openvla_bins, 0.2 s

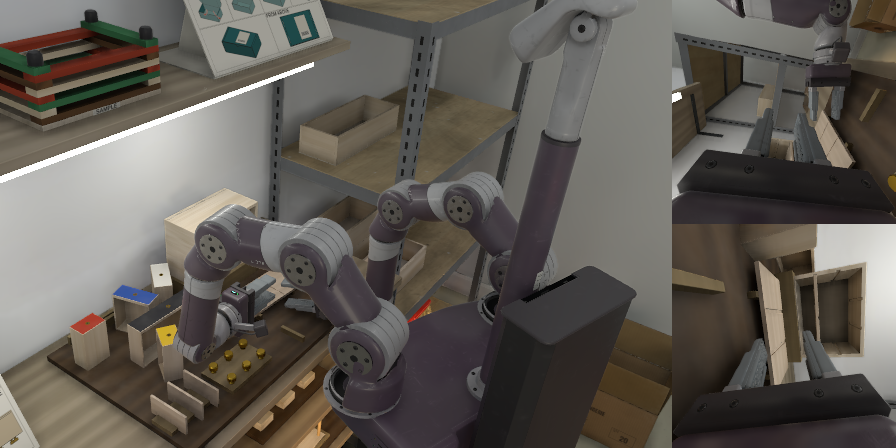R -113 168 1610, -94 -6 35, -12 -88 -46, 50. L -147 138 1419, 54 -38 75, -9 86 49, 30. Base. Camera 1042, 8 -86 -51

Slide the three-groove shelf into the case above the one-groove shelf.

128 128 128 128 128 128 134 131 137 114 130 153 141 82 128 128 128
